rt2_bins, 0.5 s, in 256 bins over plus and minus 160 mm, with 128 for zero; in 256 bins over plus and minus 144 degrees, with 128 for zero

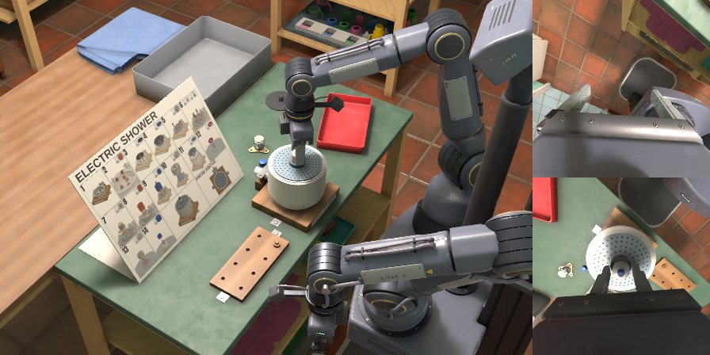R 414 -10 165, 0 0 -100, -67 74 0, 39. L 129 370 113, 0 0 -100, 42 -91 0, 110. Base. Camera -177 1031 1277, 39 -59 -71, -84 -55 0

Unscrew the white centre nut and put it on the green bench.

0 128 128 128 128 128 127 254 128 128 128 128 128 128 0 128 128 128
